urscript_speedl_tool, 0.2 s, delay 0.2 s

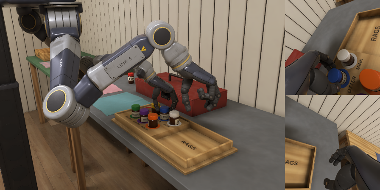R 150 272 702, 0 100 0, 98 0 18, 42, tips 15 18 124, 24 75 125, 6 76 125, -10 40 66, -21 39 60. L 76 398 1015, 0 100 0, -100 0 6, 37, tips 15 -21 124, 23 -73 126, 6 -73 125, -10 -43 56, -22 -42 51. Base. Camera 474, -1 32 95, 100 4 0

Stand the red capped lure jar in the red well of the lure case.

speedl(in_tool([0.000, 0.000, 0.000, 0.00, 0.00, 0.00]), a=5) # right
rq_move(143) # right
set_thumb([0.000, 0.000, 0.000]) # right
set_index([0.000, 0.000, 0.000]) # right
set_middle([0.000, 0.000, 0.000]) # right
set_ring([0.000, 0.000, 0.000]) # right
set_little([0.000, 0.000, 0.000]) # right
speedl(in_tool([0.000, 0.000, 0.000, 0.00, 0.00, 0.00]), a=5) # left
rq_move(141) # left
set_thumb([0.000, 0.000, 0.000]) # left
set_index([0.000, 0.000, 0.000]) # left
set_middle([0.005, 0.004, 0.000]) # left
set_ring([0.000, -0.002, 0.011]) # left
set_little([0.001, 0.007, 0.010]) # left
set_base([0.000, 0.000, 0.00])
